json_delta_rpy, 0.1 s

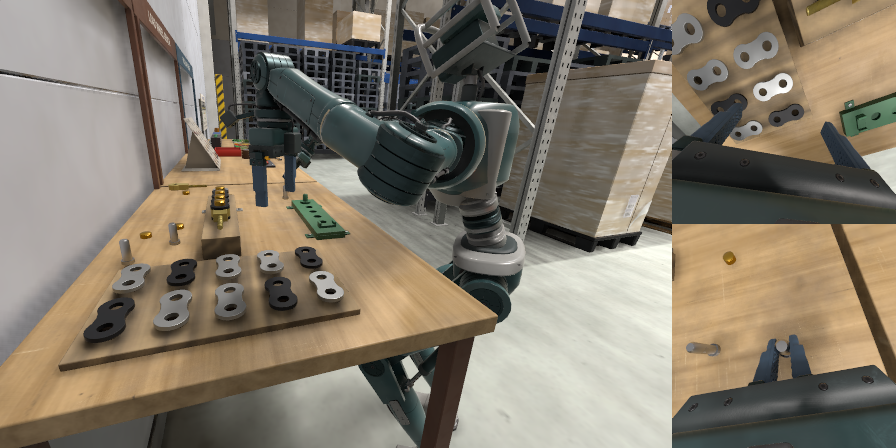R 704 -126 59, 43 44 -79, 73 -69 1, 16. L 301 447 163, 0 -1 -100, 20 -98 1, 110. Base. Camera -65 911 307, 43 -84 -33, -88 -46 4

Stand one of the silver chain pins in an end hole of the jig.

{"right": {"position": {"x": -10.4, "y": 8.9, "z": 15.4}, "rotation": {"roll": 0.1, "pitch": 0.2, "yaw": 0.5}, "grip": 0.00}}
